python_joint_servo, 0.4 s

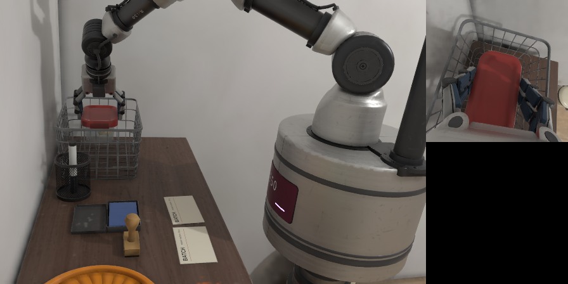R joints 29 60 69 140 -44 88, 557 -417 144, -1 -50 -87, -100 -1 1, 97. Torso joints 114. Camera 525 728 509, -25 -90 -36, -97 23 10
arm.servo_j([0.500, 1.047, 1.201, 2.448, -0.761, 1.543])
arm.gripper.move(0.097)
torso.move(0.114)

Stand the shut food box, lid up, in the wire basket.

arm.servo_j([0.500, 1.155, 1.173, 2.388, -0.698, 1.623])
arm.gripper.move(0.087)
